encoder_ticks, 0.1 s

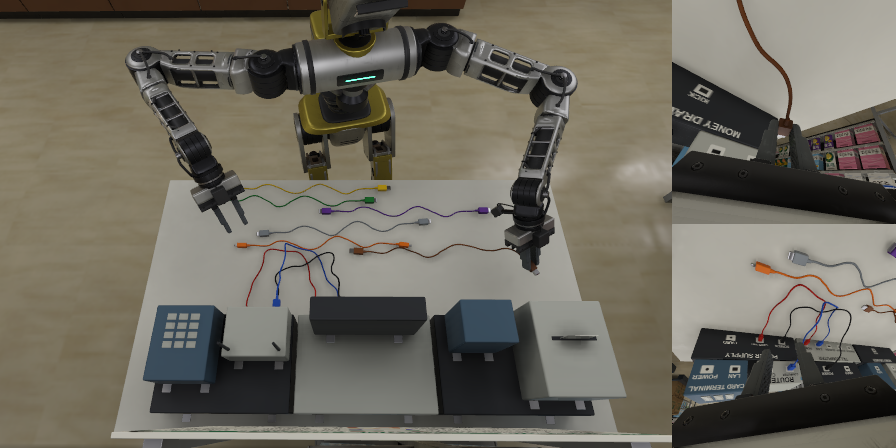R joints 87 109 -86 133 88 -54 6, 359 -369 983, 55 20 -81, -34 94 0, 33. L joints 85 57 -95 92 56 -61 63, 586 345 909, 55 17 -82, -29 96 0, 17. Torso joints 393. Base. Camera 837 -204 1864, -43 8 -90, 20 98 -1
3035,3285,1069,3563,3048,1431,2111,33,3014,2694,962,3095,2680,1351,2769,17,393,0,0,2048

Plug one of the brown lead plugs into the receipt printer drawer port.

3031,3285,1065,3562,3043,1438,2112,33,3028,2716,983,3025,2824,1450,2461,0,396,0,0,2048
